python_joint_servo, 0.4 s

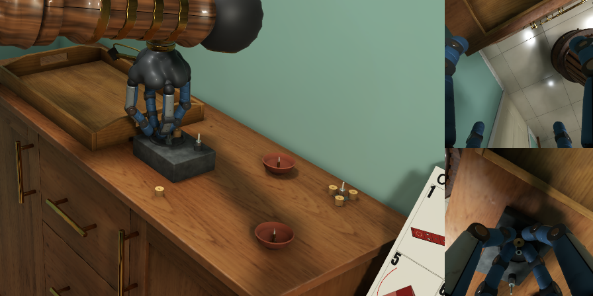R joints 10 80 -100 78 -98 78 -91, 705 87 68, 0 0 -100, 94 -34 0, 20, tips 0 -20 179, 20 0 179, -1 20 179, -20 -1 178. L joints -17 102 81 119 -102 -94 2, 477 556 364, 5 -3 -100, 26 -96 4, 195, tips 0 110 179, 110 0 179, 0 -110 179, -110 0 179. Torso joints 399. Camera -202 -1023 758, 63 63 -45, 73 -68 7
right.servo_j([0.176, 1.402, -1.746, 1.362, -1.704, 1.364, -1.584])
right.gripper.move(0.020)
right.move_thumb(0.000, -0.020, 0.179)
right.move_index(0.020, 0.000, 0.179)
right.move_middle(-0.001, 0.020, 0.179)
right.move_ring(-0.020, -0.001, 0.178)
left.servo_j([-0.297, 1.782, 1.415, 2.076, -1.783, -1.642, 0.042])
left.gripper.move(0.195)
left.move_thumb(0.000, 0.110, 0.179)
left.move_index(0.110, 0.000, 0.179)
left.move_middle(0.000, -0.110, 0.179)
left.move_ring(-0.110, 0.000, 0.179)
torso.move(0.399)

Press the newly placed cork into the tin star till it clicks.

right.servo_j([0.183, 1.410, -1.722, 1.376, -1.704, 1.391, -1.583])
right.gripper.move(0.023)
right.move_thumb(0.000, -0.021, 0.179)
right.move_index(0.022, 0.000, 0.179)
right.move_middle(-0.001, 0.022, 0.179)
right.move_ring(-0.022, -0.001, 0.179)
